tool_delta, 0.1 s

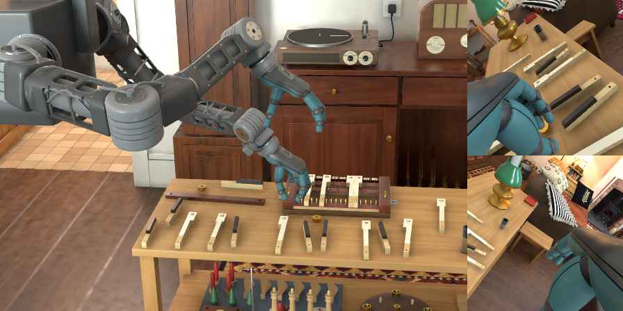R 108 612 1619, 0 100 0, 98 0 -18, 96, tips 15 -12 123, 21 106 124, 4 106 125, -13 107 122. L 120 923 1889, 1 100 0, -99 1 17, 21, tips 15 -29 125, 24 -65 126, 6 -65 125, -10 -41 66. Base. Camera 1019, -2 39 92, 100 4 0

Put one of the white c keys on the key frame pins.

R500500500 L552512504499500501499t500500500i500500500m500500501r500500500 B500500500
